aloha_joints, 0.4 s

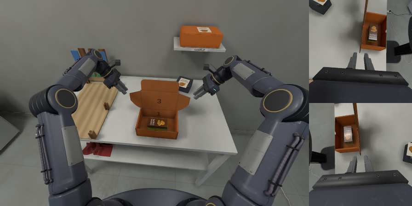R joints 11 37 4 61 12 81 -93, 581 -230 218, 5 56 -83, 99 -12 -3, 22. L joints 5 50 6 42 9 91 -93, 621 170 218, -6 -55 -83, -100 7 3, 22. Torso joints 492. Base. Head 0 45. Camera 55 0 688, 70 0 -71, 0 -100 0
[0.084, 0.880, 0.113, 0.733, 0.150, 1.592, -1.628, 0.20, 0.193, 0.654, 0.066, 1.064, 0.209, 1.414, -1.624, 0.20, 0.492, 0.000, 0.000, 0.000, 0.000, 0.787]

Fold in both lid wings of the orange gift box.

[0.071, 0.918, 0.119, 0.768, 0.140, 1.541, -1.661, 0.12, 0.162, 0.679, 0.036, 1.123, 0.229, 1.340, -1.653, 0.12, 0.493, 0.000, 0.000, 0.000, 0.002, 0.787]
